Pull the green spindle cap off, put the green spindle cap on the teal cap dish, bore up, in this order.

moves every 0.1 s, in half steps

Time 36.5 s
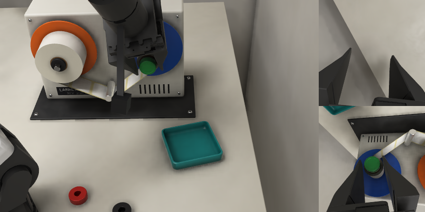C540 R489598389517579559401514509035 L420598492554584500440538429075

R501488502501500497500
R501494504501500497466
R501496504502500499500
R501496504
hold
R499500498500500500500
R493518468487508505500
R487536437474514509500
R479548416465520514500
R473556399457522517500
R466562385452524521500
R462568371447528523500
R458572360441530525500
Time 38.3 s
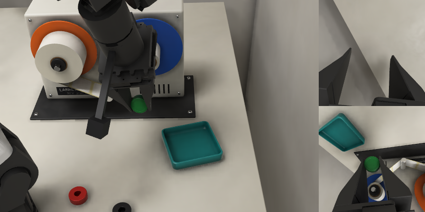C540 R485607371515592535402508520027 L420598492554584500440538429075

R475518441
hold
hold
hold
R512490481499526498500
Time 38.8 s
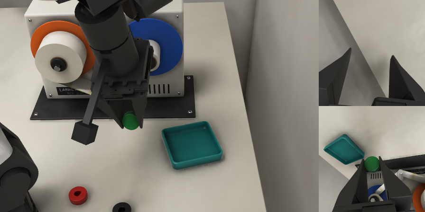C540 R482608366513596527403507522027 L420598492554584500440538429075

R535470479508550493500
R568460483517576488500
R600454490525596481500
R623456506533604474500
R629472519535608473500
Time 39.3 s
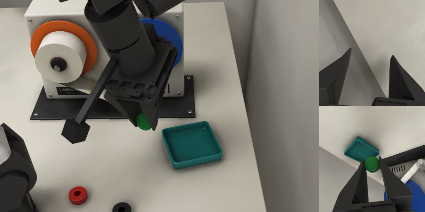C540 R490604363526593527416507554027 L420598492554584500440538429075

R614498530537604479500
R594518539536600483500
R578530541537592485500
R557540537534584488500
R534550531530570494500
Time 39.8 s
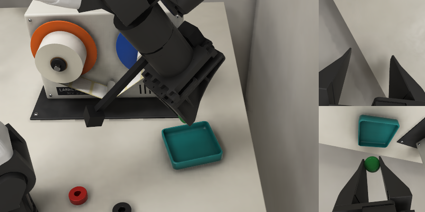C540 R504607368546585525454499589027 L420598492554584500440538429075

R517548526524556496500
R503544520516538499500
R494540513509524501500
R492530507
hold
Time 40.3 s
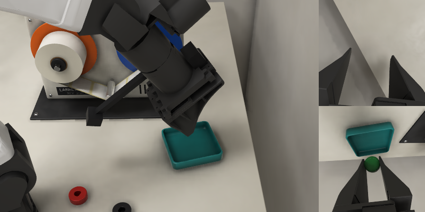C540 R504614371550584522474491596027 L420598492554584500440538429075

R499514503500506500500
hold
R503512503
R509520514505500496500
R517532524510498492500
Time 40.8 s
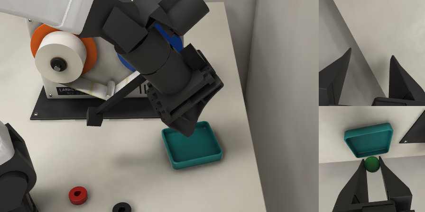C540 R505615371551583522475490596027 L420598492554584500440538429075

R515546524512498492500
R508554523511498494500
R502552518509498497500
R497542516508498499500
R496532512
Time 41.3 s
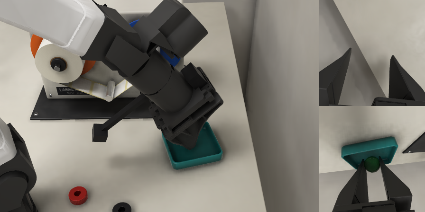C540 R505622372552582524475488596027 L420598492554584500440538429075

R493526511507498502500
R491522510505500502500
R490520508504500505516
hold
hold
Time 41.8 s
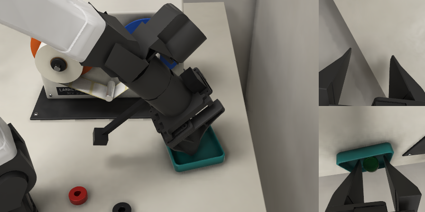C540 R505625373553581525475487596043 L420598492554584500440538429075

hold
R489514504
R489502498498498511500
R482490491493496523500
R455484482486490551500
R428480476481486579500
R428476474477484593500
R430480476477484599500
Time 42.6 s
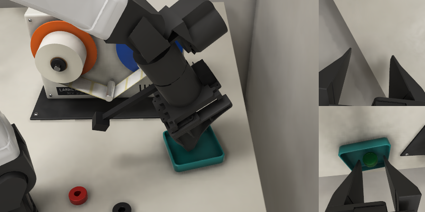C540 R504621372535591521475487596043 L420598492554584500440538429075

R438484479479486598500
R452484485481488591500
R469482490485490579500
R482484496488490568500
R489488498489492555500
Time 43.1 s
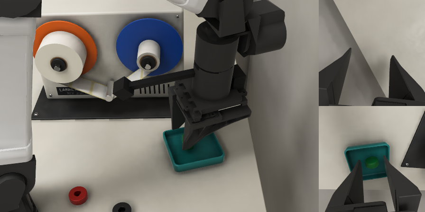C540 R502620371491599511476487596043 L420598492554584500440538429075

R496494499492494545500
R504502501
R511506502499498522500
R510506503
R507502502
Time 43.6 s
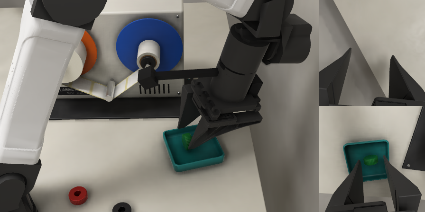C540 R504620372474596506475487596043 L420598492554584500440538429075

R503500501
hold
R500502500
R502516499503500503500
R504532499504500501500
R503538497
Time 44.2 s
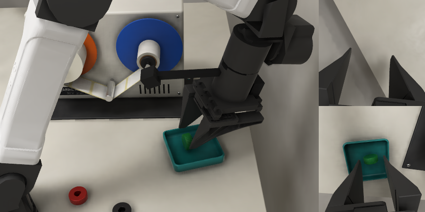C540 R504620372474596506475487596043 L420598492554584500440538429075

R501542497
R494538496
R495530498502500506494
hold
hold
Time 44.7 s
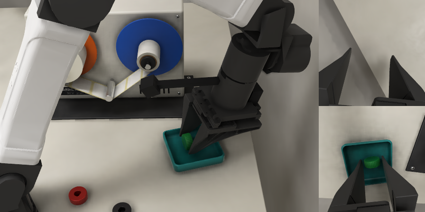C540 R504624371474596506475487596037 L420598492554584500440538429075

hold
R497514499503500503486
hold
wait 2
R497510499503500503493
R505498496502504493504
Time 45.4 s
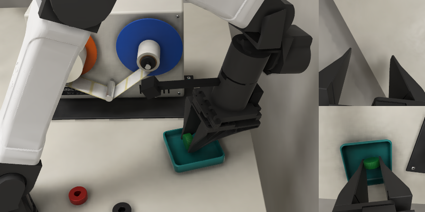C540 R504624371474596506475487596027 L420598492554584500440538429075

R518484496501506478500
R542478506509508452500
R568474519516512425500
R581464525522514404500
R583458526525516394500
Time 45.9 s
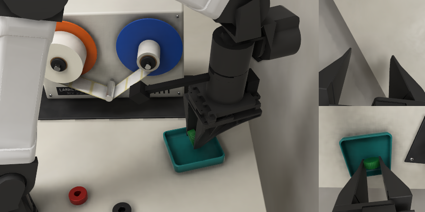C540 R508622372500599513475487596027 L420598492554584500440538429075

R573458521526518393500
R557462518527518400500
R546468516525518407500
R538472512524516416500
R529478511521514425500
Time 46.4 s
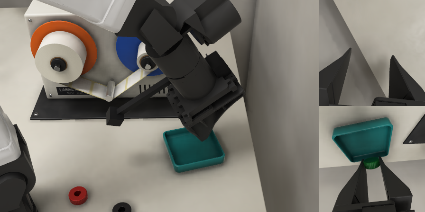C540 R510618373547585523476487596027 L420598492554584500440538429075

R524484509518512435500
R517492507515510446500
R508502504511508458500
R496520501506506475500
R486536496501504491500
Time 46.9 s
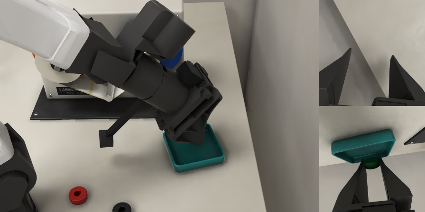C540 R509621373565571526475487596027 L420598492554584500440538429075

R487532498
hold
R498512501499504498500
hold
hold
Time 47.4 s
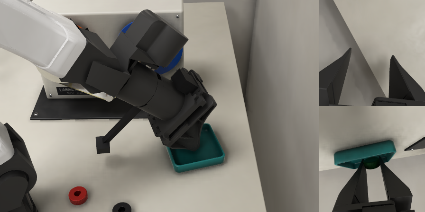C540 R507624372566571526476488596027 L420598492554584500440538429075

R497512499
R495516498499502503500
R494518496
R492518496
R492516496499502503500
R493514498499502503515
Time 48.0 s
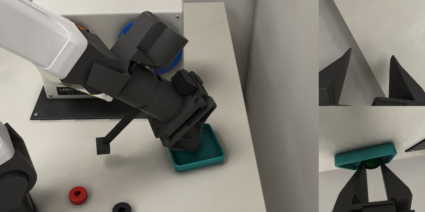C540 R507624372565571525476488596027 L420598492554584500440538429075

hold
hold
hold
R492508496
R490482495499500503500
R480454490497498510500
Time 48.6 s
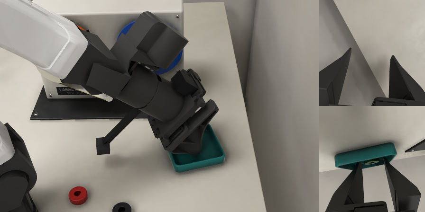C540 R507624372565572525476488596042 L420598492554584500440538429075

R441432470484496527500
R408408454473496543514
R400396456471498546500
R400404463475500543500
R418424478481498532500
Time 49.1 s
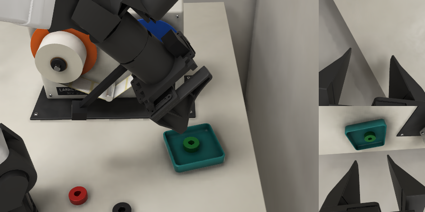C540 R499606369556581521476492597056 L420598492554584500440538429075

R446438491489500518500
R472454497496500508500
hold
R493480498
hold
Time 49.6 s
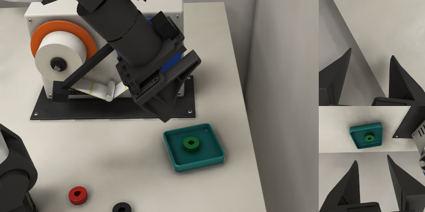C540 R495601369550584519475493597056 L420598492554584500440538429075

hold
hold
hold
hold
hold
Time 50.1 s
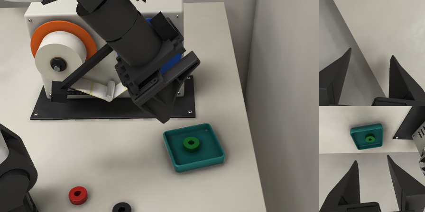C540 R494601369550585519475493597056 L420598492554584500440538429075

hold
hold
hold
hold
hold
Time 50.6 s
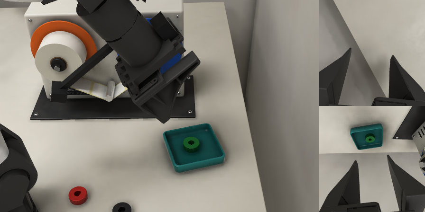C540 R494601369550585519475493597056 L420598492554584500440538429075

done
